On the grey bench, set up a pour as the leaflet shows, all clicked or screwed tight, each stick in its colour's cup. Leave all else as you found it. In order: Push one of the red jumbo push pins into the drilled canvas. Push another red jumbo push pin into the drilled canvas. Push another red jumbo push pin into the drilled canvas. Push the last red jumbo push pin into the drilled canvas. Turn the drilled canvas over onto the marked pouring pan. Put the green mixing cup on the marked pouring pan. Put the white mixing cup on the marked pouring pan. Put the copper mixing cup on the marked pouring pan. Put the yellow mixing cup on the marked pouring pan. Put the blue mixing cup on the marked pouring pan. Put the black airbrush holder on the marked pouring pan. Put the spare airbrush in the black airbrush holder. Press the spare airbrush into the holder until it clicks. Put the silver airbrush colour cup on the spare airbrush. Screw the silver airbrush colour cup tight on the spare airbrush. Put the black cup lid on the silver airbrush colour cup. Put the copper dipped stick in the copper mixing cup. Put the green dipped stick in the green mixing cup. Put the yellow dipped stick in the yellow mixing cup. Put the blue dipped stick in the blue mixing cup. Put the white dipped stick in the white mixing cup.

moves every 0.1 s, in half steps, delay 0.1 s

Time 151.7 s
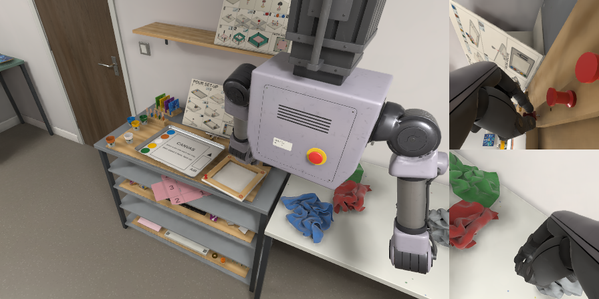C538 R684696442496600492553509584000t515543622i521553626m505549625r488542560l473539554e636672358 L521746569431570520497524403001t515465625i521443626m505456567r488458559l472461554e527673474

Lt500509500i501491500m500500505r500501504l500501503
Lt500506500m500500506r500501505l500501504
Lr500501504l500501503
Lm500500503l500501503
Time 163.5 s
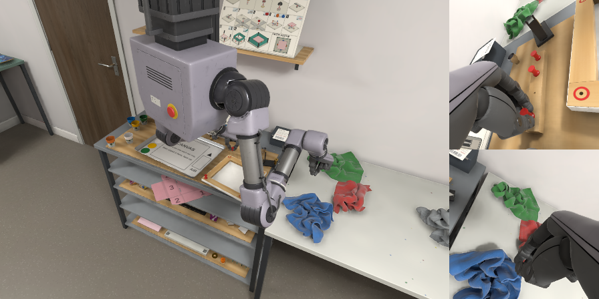C538 R601696464494600493570509571000t515543622i521553626m505549625r488542560l473539554e536672393 L521748569507599510401508493002t514462624i521444625m505447625r489460561l473462555e448678503

hold
Lm500504498r500499497l500499498
R488506505503494499500 L501490498
R473514513506484501500 L501470498
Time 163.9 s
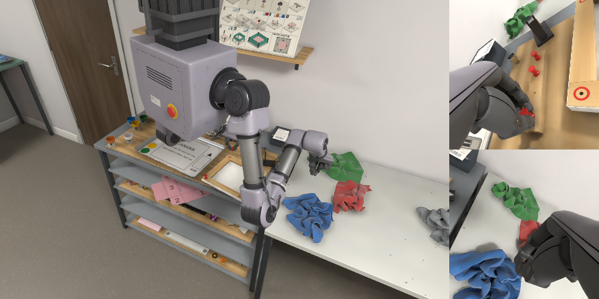C538 R601696464494600493570509571000t515543622i521553626m505549625r488542560l473539554e536672393 L521748569507599510401508493002t515462624i521444625m505447625r488459557l473462553e448678503

R457522518509474500500 L497454492500506500500i500506498r500499499l500499498
R451524522511468501500 L494450481500514500500
R445526523513466500500 L488458467498524499500
R446526526513464500500 L484472456498532499500
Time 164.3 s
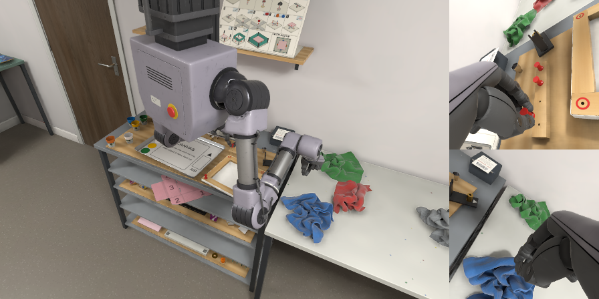C538 R592700468495600498555505583000t515543622i521553626m505549625r488542560l473539554e529673392 L520739566508599510400508500002t515462624i521444625m505447625r488458556l472461551e447679501

R444528525513464500500 L482482448500538500500
R447526524514464503500 L482488448500538500500
R448526523514464503500 L483490451498536499500
R450526523513464500500 L484490456497534501500
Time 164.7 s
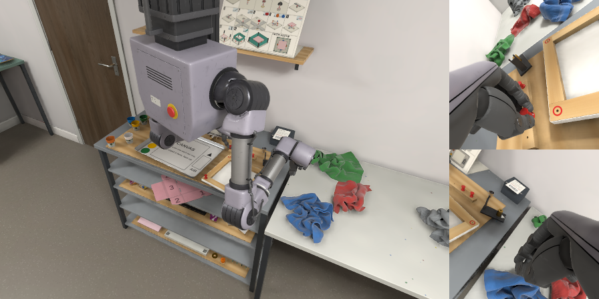C538 R580706473493600506532496595000t515543622i521553626m505549625r488542560l473539554e522673391 L517735556510599507403508525002t515462624i521444625m505447625r488458556l472461551e443679498

R449526525513464500500 L486492461499530502500
R452526523512464502500 L488494467500524500500
R452526523512462502500 L494496477498516499500
R451526522512464502500
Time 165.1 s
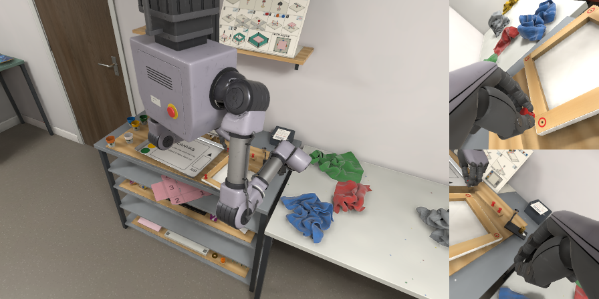C538 R570711478491599513507488599000t515543622i521553626m505549625r488542560l473539554e517673393 L514733548511599505410508543002t515462624i521444625m505447625r488458556l472461551e441678495

R451524524515464501500 L500498500
R452524523515464501500
R450526523512464502500
R450526523512464502500 L499500502
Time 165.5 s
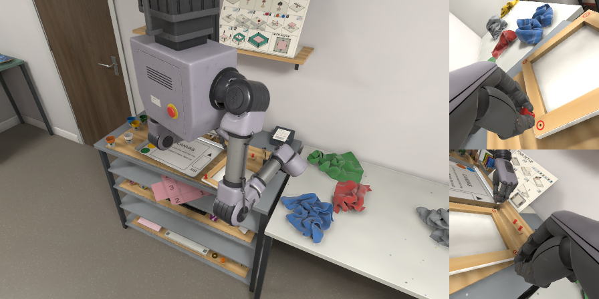C538 R560716483486597520482478596000t515543622i521553626m505549625r488542560l473539554e515674396 L514733547511599504411508545002t515462624i521444625m505447625r488458556l472461551e441678495

R449526525512464502500
R451526524513464500500
R449526525513464500500
R447528524512462502500
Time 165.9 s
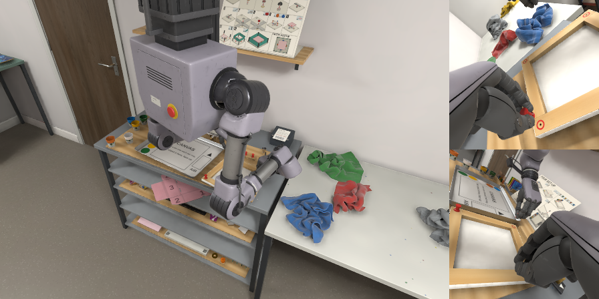C538 R549721489480595524458469586000t515543622i521553626m505549625r488542560l473539554e512676404 L514733548511599504411508545002t515462624i521444625m505447625r488458556l472461551e441678495

R449528525512464502500 Lt501490497i499507498r500499500l500499500
R450526526512466502500
R451524524511468501500
R454522524509470500500
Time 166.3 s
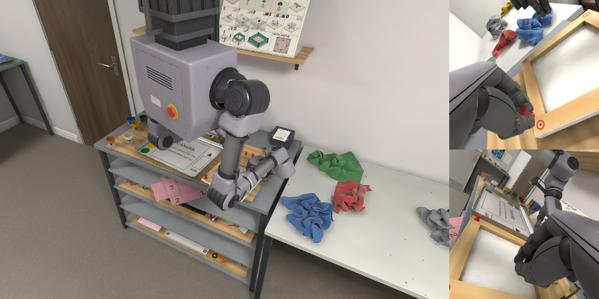C538 R538727494473592527439462569000t515543622i521553626m505549625r488542560l473539554e509677414 L514733548511599504411508544002t515462624i521444625m505447625r488457556l472460551e441678495

R469516516506480501500
hold
R498502499
hold
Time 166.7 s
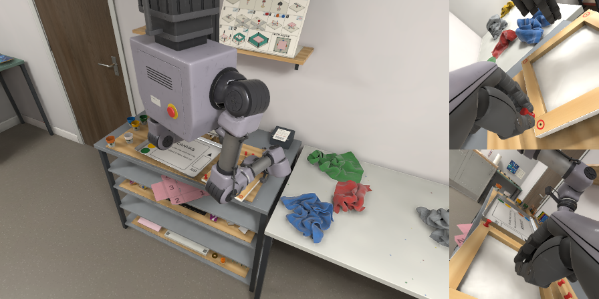C538 R533730496469591527431459560000t515543622i521553626m505549625r488542560l473539554e507677421 L514733548511599504411508544002t515462624i521444625m505447625r488457556l472460551e441678495

hold
B500503501
B499508502
B499510502
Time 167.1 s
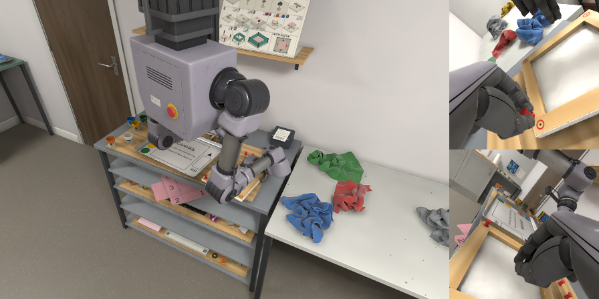C538 R532730497469591527431459560000t515543622i521553626m505549625r488542560l473539554e507677421 L514733548511599504411508544002t515462624i521444625m505447625r488457556l472460551e441678496

hold
hold
hold
hold
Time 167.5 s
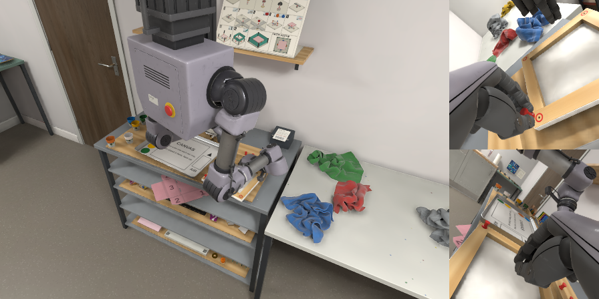C538 R530730498469591526431459560000t515543622i521553626m505549625r488542560l473539554e505677423 L512733549511599504411508544002t515462624i521444625m505447625r488457556l472460551e439678497

hold
hold
R500522500
R500544500
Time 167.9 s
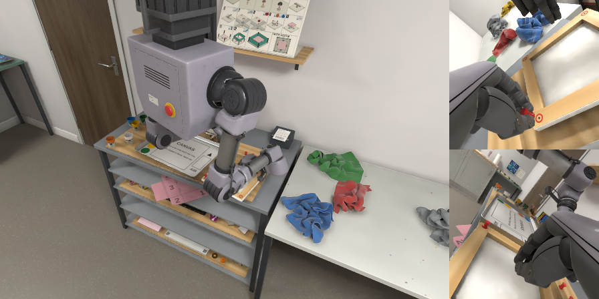C538 R530730498469591527431459560000t515543622i521553626m505549625r488542560l473539554e505677423 L512733549511599504411508544002t515462624i521444625m505447625r488457556l472460551e439678497

R500556500
R500556500
R500550500
R500542500501500498500
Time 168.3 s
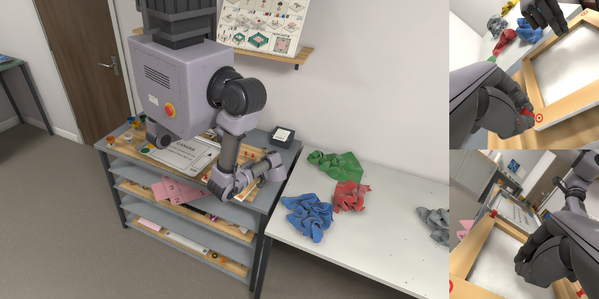C538 R530741499469591526431459560000t515543622i521553626m505549625r488542560l473539554e508678424 L512733550511599504411508544002t515462624i521444625m505447625r488457556l472460551e439678497

R500532500
R500522500
R500512500
hold
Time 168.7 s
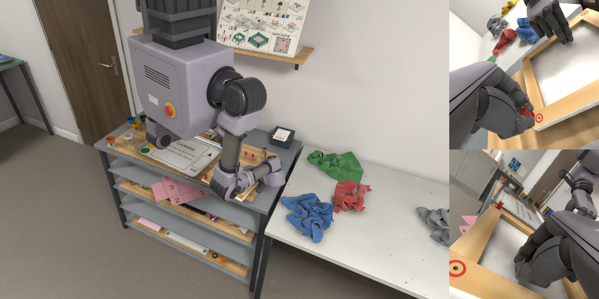C538 R530747498469591527431459560000t515543622i521553626m505549625r488542560l473539554e511678426 L512733549511599504411508544002t515462624i521444625m505447625r488457556l472460551e439678497

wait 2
R500500500
R500502500
R500504500 Li499508497
R500506500
hold
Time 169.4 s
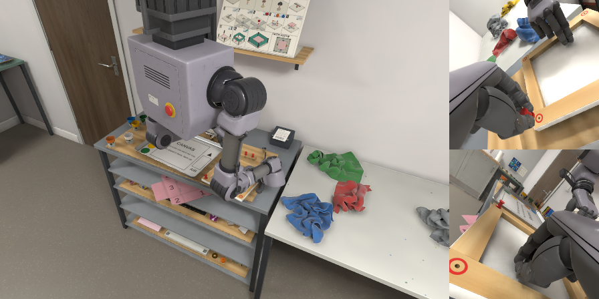C538 R530748498469591527431459560000t515543622i521553626m505549625r488542560l473539554e511678426 L512733549511599504411508544001t515462624i521444625m505447625r488457556l472460551e439678497

Rt500506498i499493498m500496498
Rt501513494i499489496m500492495r500500499l500500499
Rt501515493i499488495m500491495r500501497l500501498
Rt501511494i499491496m500494496
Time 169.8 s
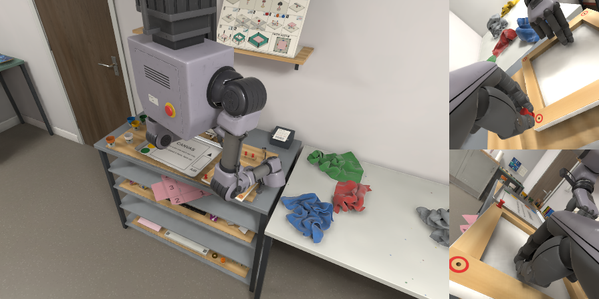C538 R530748498469591527431459560000t515545622i521552626m505548624r488542560l473539554e511678426 L512733549511599504411508544001t515462624i521444625m505447625r488457556l472460551e439678497

Rt501509496m500496497l500501498
Rt502515494i499488495m500493496r500501498l500501498
L504508500
R500502500 L514520498
R500504500t502515494r500500499 L523530499
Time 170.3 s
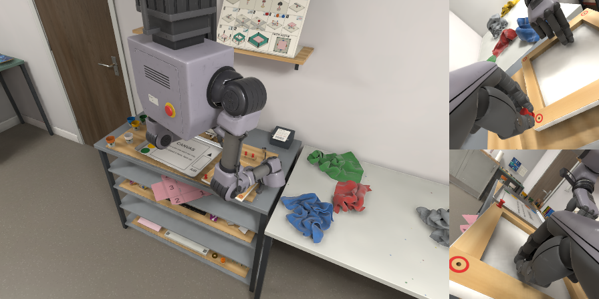C538 R530748498469591527431459560000t515546621i521553626m505547624r488543557l472540551e511678426 L512734550511599504411508544001t515462624i521444625m505447625r488457556l472460551e439678497

L523532499
Ri499487495 L516528499
Rt502515494 L509520500
L504514500
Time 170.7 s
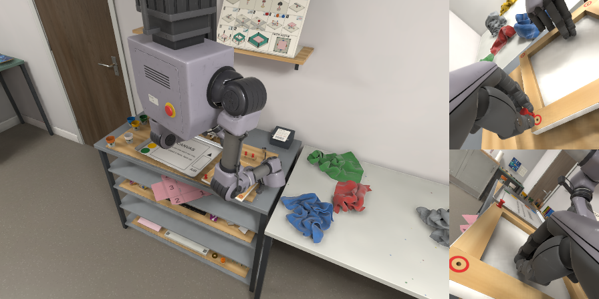C538 R530748499469591527431459560000t515547622i521553626m505547624r488543556l472540551e511678426 L516740549511599504411508544001t515462624i521444625m505447625r488457556l472460551e444678498

Ri499486494
hold
hold
L500502500t502485495i499511496m500506497
L500508500t502483494i499512495m500507496
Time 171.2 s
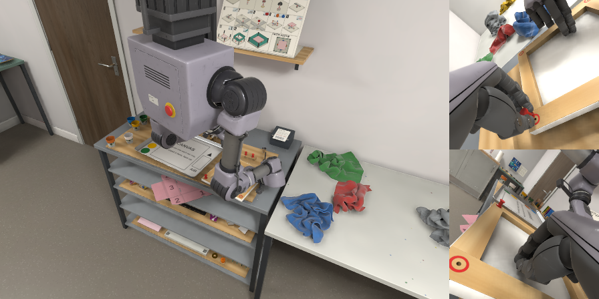C538 R530748498469591527431459560000t515547622i521554626m505547624r488543556l472540551e511678426 L517741549511599504411508544001t515462624i521444625m505447625r488457556l472460551e444678498

L500512500t502482494m500508496
L498514499i499512495
hold
hold
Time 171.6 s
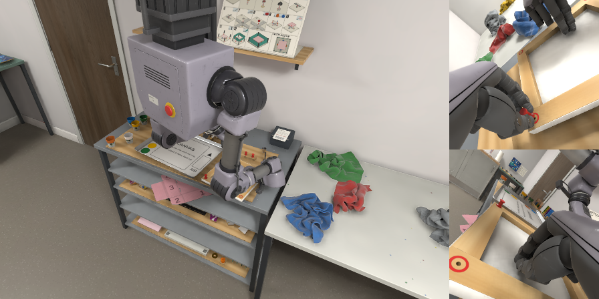C538 R530748499469591527431459560000t515547622i521554626m505547624r488543556l472540551e511678426 L517743550511599504411508544000t514462624i521445625m505448624r488457556l472460551e444678499

L499508497
Lt504481493
hold
hold
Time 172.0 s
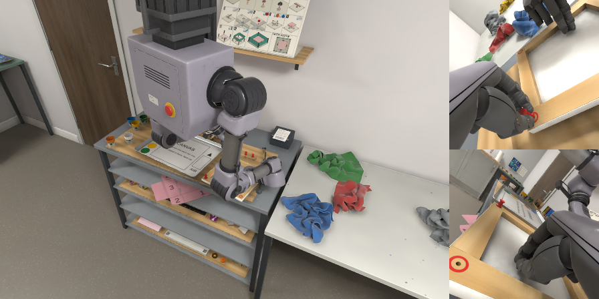C538 R530748499469591527431459560000t515547622i521554626m505547624r488543556l472540551e511678426 L517743550511599504411508544000t514462624i521445625m505448624r488457556l472460551e444678499

L499512497t505473488i499515493m500510494
L499518497t505471487i499516493m500511494
L499520497i499517492
L499522497
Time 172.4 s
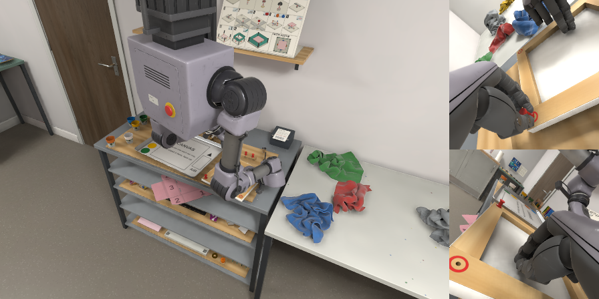C538 R530748499469591527431459560000t515547622i521554626m505547624r488543556l472540551e511678426 L517743550511599504411508544000t514462624i521446625m505448624r488457556l472460551e444678499

L497524496t505470485i499514494m500511493
L498524495
L497520496
L498522495
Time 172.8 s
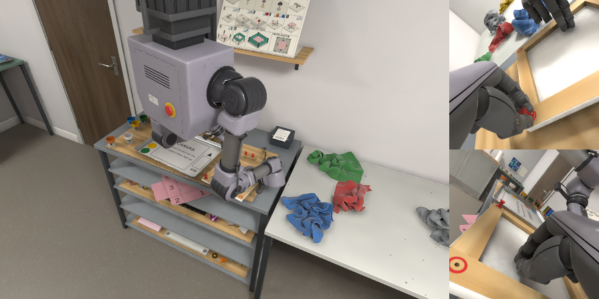C538 R530748499469591527431459560000t515547622i521554626m505547624r488543556l472540551e511678426 L517745550511599505411508544000t513460624i521445625m505448624r488457556l472460551e445678499

hold
L498522495
hold
Lt506472487
hold
L498518495
L498514495
L498508495
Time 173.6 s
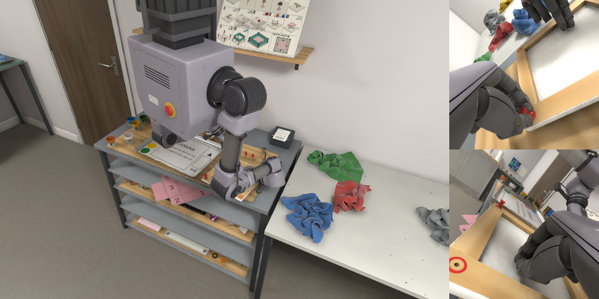C538 R530748499469591527431459560000t515547622i521554626m505547624r488543556l472540551e511678426 L517745550511599505411508544000t513460623i521444625m505448624r488457556l472460551e445678499

L498502495
L499496497
L499492497
L501490498
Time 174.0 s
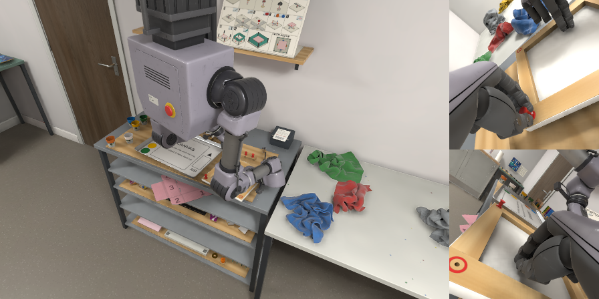C538 R530748499469591527431459560000t515547622i521554626m505547624r488543556l472540551e511678426 L517744550511599504411508544000t514460623i521444625m505448624r488457556l472460551e444679499

L499492497t504479491i499513495m500509495r500500499
hold
Lt503481492i499512495
L501500498t504478490i499514494m500510494
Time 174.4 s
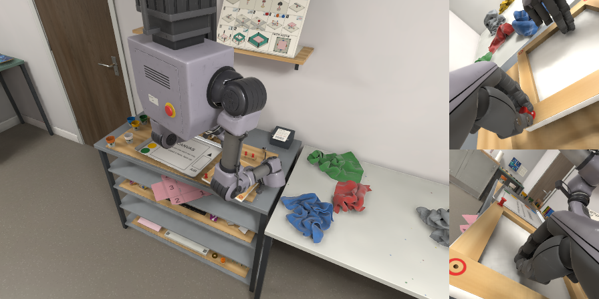C538 R530748499469591527431459560000t515547622i521554626m505547624r488543556l472540551e511678426 L516743549511599504411508544000t514459623i521443625m505447625r488457555l472460551e444678498

Lt504475489i499515494m500511494
Lt505472487i499517493m500513493
R500498500t502512495i499488495m500495497r500499501 L500502500t502486495i499509497m500507497
R498486499t501500499i500497498m500504499r500498504l500498503 L500504500t500501500i500501500m500500499
R498470499t500487502i501508499m500514501r500500507l500499504 L500506500i500499500m500499500
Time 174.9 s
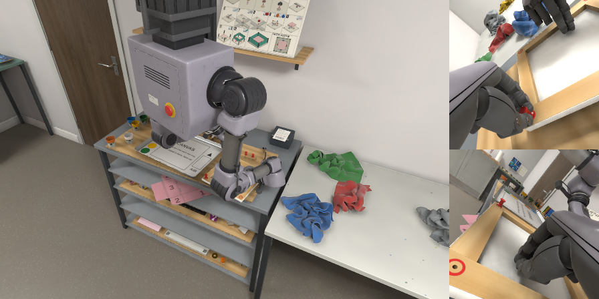C538 R530747498469591527431459560000t516547622i521554626m505549624r488542557l472540551e511678425 L516743549511599504411508544000t514460624i521442626m505447625r488457555l472460551e444679499

R500460500t499482502i501514500m500516501r500498508l501497506 Lt500501500
R502456501i501509500r500498507l500498506 Li500499500m500499500
R500456500r500498504l500499504 Lt500501500m500498500
R500466500l500500503 Lt500505499i500496499m500494499r500500501
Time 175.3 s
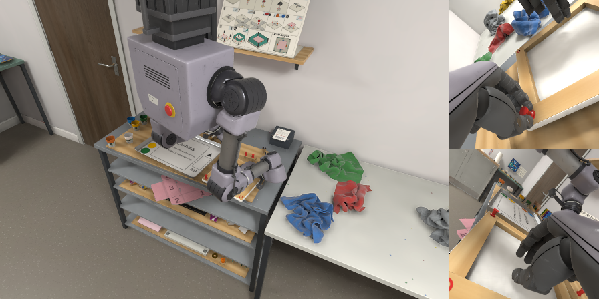C538 R530739498470591527431459560019t515530624i522565626m505564625r489540565l473537558e508678424 L517744549511599504411508544003t513462624i522441626m505446625r488457555l472460551e444678499

R500482500 Lt501510500i501492499m500488500r500502505l500501504
L500490500t502510500m500489500r500501506l501503505
L500470500t501506501i500497500m500494501r500501505l501502506
L499456493496500500500m500499501r500501505l500501504
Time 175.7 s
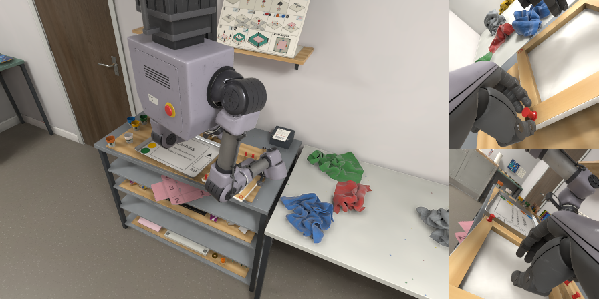C538 R530736498469591527431459560021t514529624i522565626m505565625r489540566l473537560e507677423 L517742549511599504411508544022t514471624i522433625m505434625r488458560l473462555e444678499

L498454483489500499500r500501504l500500503
L497460467481502497500m500501500r500501504l500500502
L498474452475502496500
L497486440469502495500l500500501
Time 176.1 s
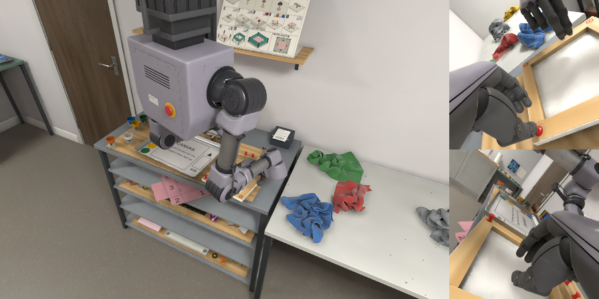C538 R530736498469591527431459560021t514529624i522565626m505565625r489540566l473537560e507677423 L516733543513599493411515543022t514472624i522435625m505435625r489459565l473462559e442678496

L497492436464502495500
L496494437463502494500
L496494437464502495500
L495496436464504495500
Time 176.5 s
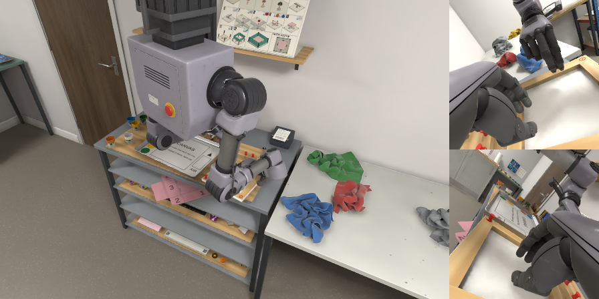C538 R530736498469591527431459560021t514529624i522565626m505565625r489540566l473537560e507677423 L516731531516595472412527540022t514472624i522435625m505435625r489460566l473462559e440678495

R500500500 L496494437465502493500
L497496445469502495500
L497496449472502497500
L499496463479502496500
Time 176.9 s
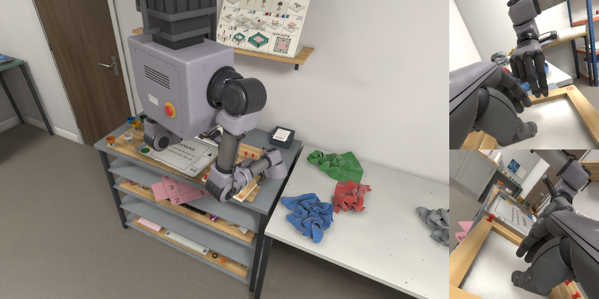C538 R530736498469591527431459560021t514529624i522565626m505565625r489540566l473537560e507677424 L515730516519584449414539533022t514472624i522435625m505435625r489460566l473462559e437678492

L498498481
hold
hold
hold
B500498504
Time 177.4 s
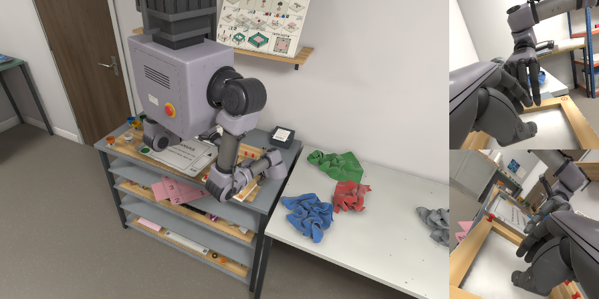C538 R530736498469591527431459560021t514529624i522565626m505565625r489540566l473537560e507677424 L515729513519581445415542532022t514472624i522435625m505435625r489460566l473462559e437678492

B501494517
B503487535
B504481552
B505476563
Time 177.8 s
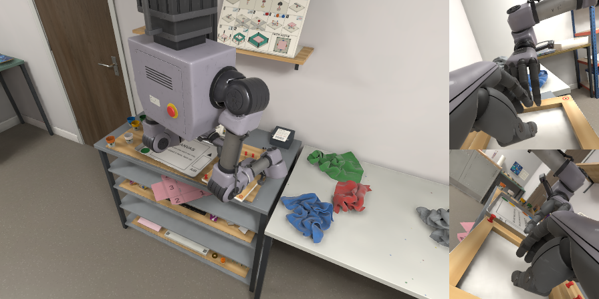C538 R530736500468591525427459555021t514529624i522565626m505565625r489540566l473537560e513677424 L514729514523581446413542526022t514472624i522435625m505435625r489460566l473462559e438678486

B505475568
B505475567
B505478559
B504483546
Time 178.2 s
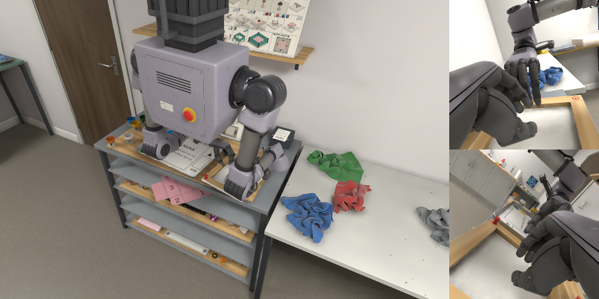C538 R530736505464591518418459541021t514529624i522565626m505565625r489540566l473537560e527677427 L511729515533581452410542509022t514472624i522435625m505435625r489460566l473462559e441678474

B502490528
B501496514
B499495515
B498489530
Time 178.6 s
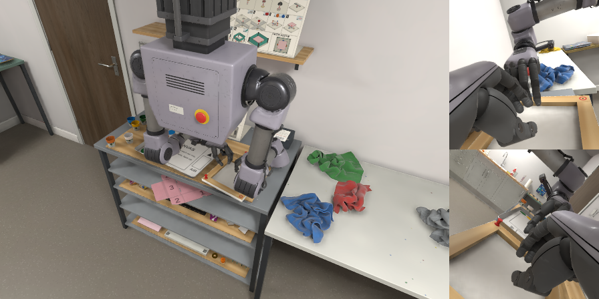C538 R529736507462591515415459534021t514529624i522565626m505565625r489540566l473537560e532677428 L510729516536581454409542503022t514472624i522435625m505435625r489459566l473462559e443678470

B498481548
B498476561
B497474567
B497475568
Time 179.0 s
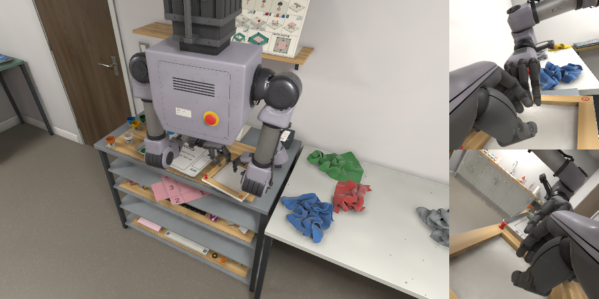C538 R528736507461591511412459524021t514529624i522565626m505565625r489540566l473537560e539677430 L508729515541581459410542492022t514472624i522435625m505435625r489460566l473462559e446678461

B498478561
B498482548
B499489530
hold
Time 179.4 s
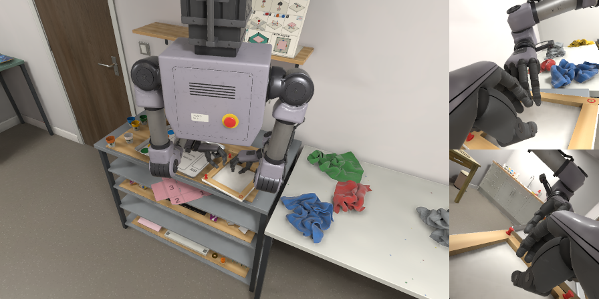C538 R525736509460591504409459508021t514529624i522565626m505565625r489540566l473537560e550677435 L504729512548581467413542476022t514472624i522435625m505435625r489460566l473462559e453678448

hold
hold
hold
hold
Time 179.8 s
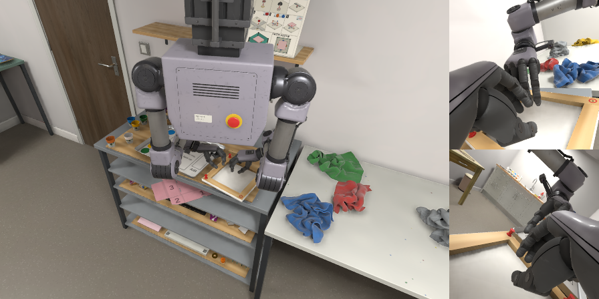C538 R524736509459591503409459507021t514529624i522565626m505565625r489540566l473537560e550677435 L503729512548581467413542475022t514472624i522435625m505435625r489460566l473462559e453678448

hold
R519498521500500496500
R538494544503498490500
R553494568506496485500
R554496578505494482500
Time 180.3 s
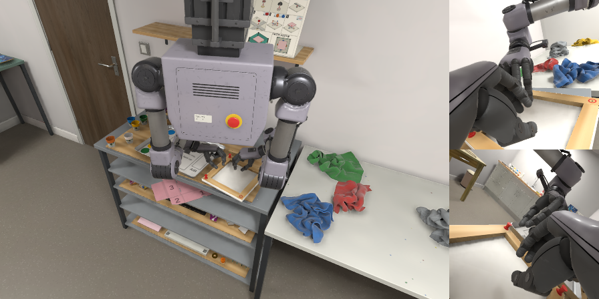C538 R530735515463593504407463506021t515529624i522565626m505565625r489540566l473537560e553678438 L503729512548581468413542475022t514472624i522435625m505435625r489460566l473462559e453678448

R555496585503492481500
R555494589506492480500
R556496588506492480500
R554498582504492479500
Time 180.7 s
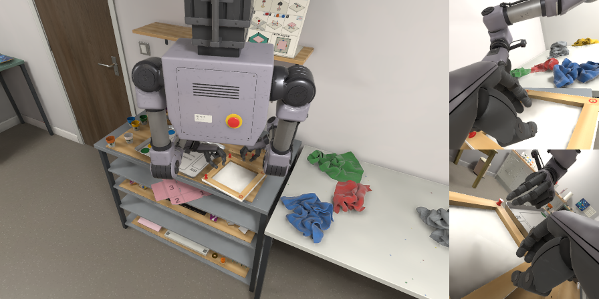C538 R541735532475597506403475500021t515529624i522565626m505565625r489540566l473537560e559678455 L503729512548581468413542475022t514472624i522435625m505435625r489460566l473462559e453678448

R553496579505494482500
R546496573504494484500
R540498561503496486500
R532498551504496488500
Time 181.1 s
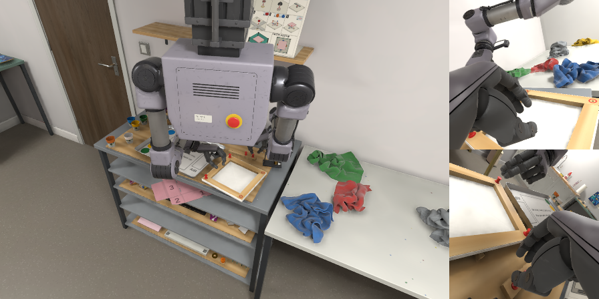C538 R553734549488599507401488494021t515529624i522565626m505565625r489540566l473537560e564672476 L503729512548581468413542475022t514472624i522435625m505435625r489460566l473462559e453678448

R519498528504498493500
hold
R500500500501500498500
hold
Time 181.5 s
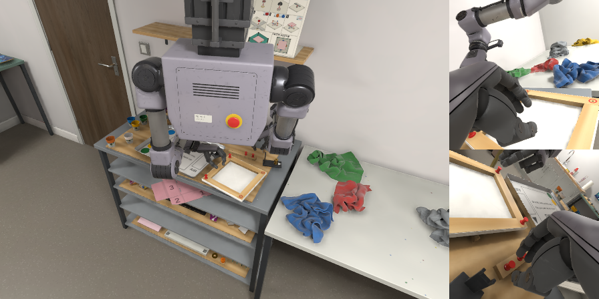C538 R556734553491599509401492493021t515529624i522565626m505565625r489540566l473537560e565671479 L503729512548581468413542475022t514472624i522435625m505435625r489460566l473462559e453678448

hold
R485522503
R469544507
R467554508
